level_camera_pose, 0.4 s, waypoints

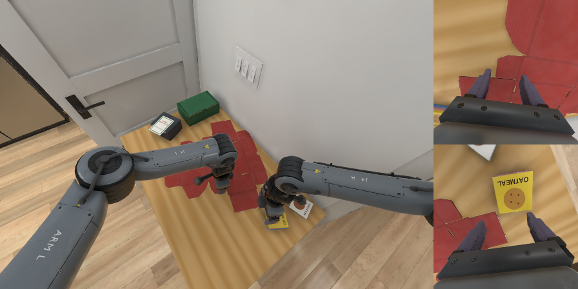R 190 705 189, 0 100 0, 10 0 -100, 88. L 13 712 296, -2 100 8, -21 -8 97, 62. Base. Head 4 55. Camera 772, 0 82 58, 100 0 0
R548676297500600500510500400088 L503678324498600508479492597062 B500500500 E500500

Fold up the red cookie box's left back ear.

R535676319500600500520500402049 E499500
